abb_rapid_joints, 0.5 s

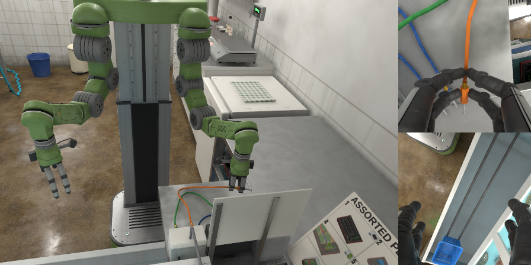R joints 20 -24 86 55 105 164 59, 442 -328 981, 0 0 -100, 90 44 0, 126, tips 18 -74 147, 18 74 147, -18 74 147, -18 -74 147. L joints 16 -4 50 70 112 157 81, 491 316 914, 0 1 -100, -96 27 0, 0, tips 18 9 145, 18 -6 145, -18 -11 145, -18 12 146. Torso joints 735. Base. Camera 1242 -55 1694, -80 22 -55, 21 97 8
T_ROB_R: MoveAbsJ [19.9,-23.8,86.4,55.4,105.4,164.4,59.1], vmax, fine, tool0;
T_ROB_R: g_MoveTo 126.1;
T_ROB_R: Set_thumb [18.4,-73.9,146.7];
T_ROB_R: Set_index [18.4,73.7,146.7];
T_ROB_R: Set_middle [-18.4,73.7,146.7];
T_ROB_R: Set_ring [-18.4,-73.7,146.7];
T_ROB_L: MoveAbsJ [15.9,-3.7,50.4,69.5,112.1,156.6,80.7], vmax, fine, tool0;
T_ROB_L: g_MoveTo 0.0;
T_ROB_L: Set_thumb [18.2,9.1,144.9];
T_ROB_L: Set_index [18.4,-5.7,144.6];
T_ROB_L: Set_middle [-18.4,-11.3,144.8];
T_ROB_L: Set_ring [-18.4,12.0,145.6];
Set_torso [735.3];
Set_base [0.0,0.0,0.0];

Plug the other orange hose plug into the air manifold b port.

T_ROB_R: Set_index [18.4,73.6,146.7];
T_ROB_R: Set_middle [-18.4,73.6,146.7];
T_ROB_R: Set_ring [-18.4,-73.6,146.7];
T_ROB_L: MoveAbsJ [9.8,-1.4,53.7,63.0,115.2,153.4,61.9], vmax, fine, tool0;
T_ROB_L: Set_thumb [18.2,-22.8,122.9];
T_ROB_L: Set_index [18.4,36.2,108.7];
T_ROB_L: Set_middle [-18.4,33.6,109.8];
T_ROB_L: Set_ring [-18.4,-34.0,108.7];
